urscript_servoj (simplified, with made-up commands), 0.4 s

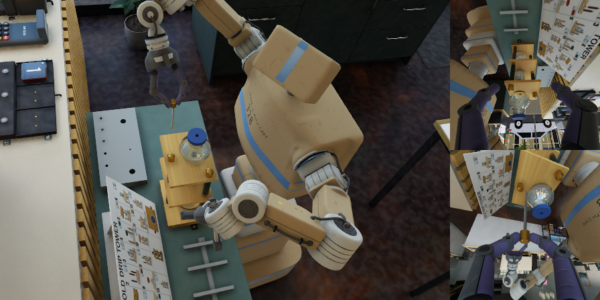R joints 137 23 -94 77 -68 61 -16, 371 -54 510, -9 63 -77, -99 -15 0, 12, tips 0 -15 145, 0 13 146. L joints 144 46 -118 98 -68 57 -33, 368 233 397, -5 -50 -86, 99 -10 0, 90, tips 0 54 146, 0 -53 147. Torso joints 462. Base. Camera 614 665 1436, -29 -47 -83, -93 35 13
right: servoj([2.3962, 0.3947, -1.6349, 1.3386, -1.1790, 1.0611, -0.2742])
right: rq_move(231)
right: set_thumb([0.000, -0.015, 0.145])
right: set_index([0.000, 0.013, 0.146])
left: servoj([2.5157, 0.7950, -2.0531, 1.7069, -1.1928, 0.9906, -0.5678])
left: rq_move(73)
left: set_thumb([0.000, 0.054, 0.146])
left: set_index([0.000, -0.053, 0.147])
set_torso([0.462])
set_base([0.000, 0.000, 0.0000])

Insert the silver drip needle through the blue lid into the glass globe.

right: servoj([2.4880, 0.2897, -1.5255, 1.2832, -1.2121, 1.0922, -0.1344])
right: rq_move(255)
right: set_thumb([0.000, -0.001, 0.139])
right: set_index([0.000, -0.008, 0.137])
left: servoj([2.5148, 0.7941, -2.0536, 1.7050, -1.1922, 0.9906, -0.5685])
left: rq_move(72)
left: set_index([0.000, -0.054, 0.146])
set_base([0.000, 0.000, 0.0001])
